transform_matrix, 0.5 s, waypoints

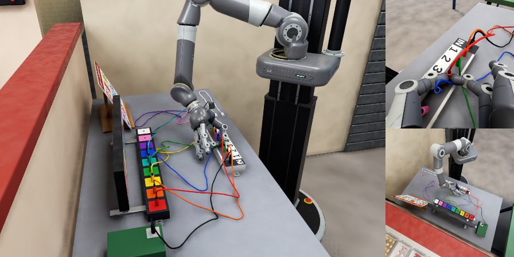R 369 -140 850, 16 76 -63, 97 -23 -3, 4, tips 0 -15 159, 30 98 175, 0 12 161, -30 97 175. Base. Camera 1370 367 1535, -74 -47 -48, -53 85 -1
matrix: 0.167 0.974 0.156 0.369 0.606 -0.226 0.763 -0.140 0.778 -0.032 -0.627 0.850; gripper: 0.004; thumb: 0.000 -0.015 0.159; index: 0.030 0.098 0.175; middle: 0.000 0.012 0.161; ring: -0.030 0.097 0.175
base: 0.000 0.000 0.000

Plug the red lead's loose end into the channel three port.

matrix: 0.165 0.974 0.157 0.369 0.604 -0.225 0.765 -0.140 0.780 -0.031 -0.625 0.850; gripper: 0.026; thumb: 0.000 -0.027 0.158; index: 0.030 0.125 0.157; middle: 0.000 0.023 0.160; ring: -0.030 0.124 0.157
